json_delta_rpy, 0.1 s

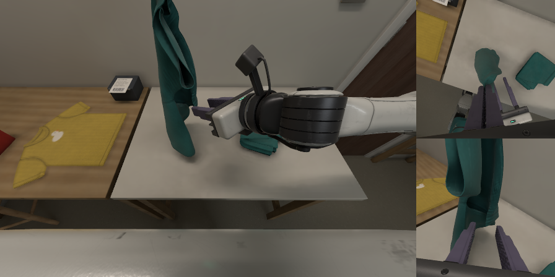R 440 11 1022, 66 52 -53, 62 -78 0, 42. L 464 81 1247, 0 0 -100, 47 -88 0, 3. Base. Head 0 54. Camera 143 0 1292, 58 0 -81, 0 -100 0

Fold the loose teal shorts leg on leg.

{"right": {"position": {"x": 1.5, "y": 1.1, "z": -0.5}, "rotation": {"roll": 0.0, "pitch": 0.0, "yaw": -0.8}}, "left": {"grip": 0.00}}
